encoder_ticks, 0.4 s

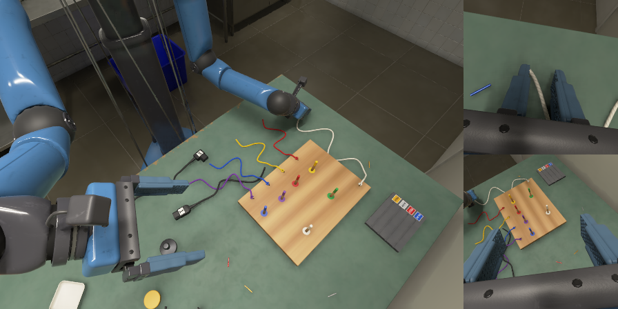R joints -5 57 71 55 -104 127, 693 21 415, 8 81 -58, 100 -10 0, 94. L joints 29 -4 99 -46 -85 -103, 321 536 20, -22 70 -67, 96 29 -1, 29. Torso joints 728. Base. Camera 811 56 762, -48 17 -86, 38 92 -3
1987,2701,2854,2679,868,3498,94,2382,2005,3178,1519,1081,881,29,728,0,0,2048

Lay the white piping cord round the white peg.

1987,2701,2854,2679,868,3498,94,2384,2004,3174,1519,1086,883,0,728,0,0,2048
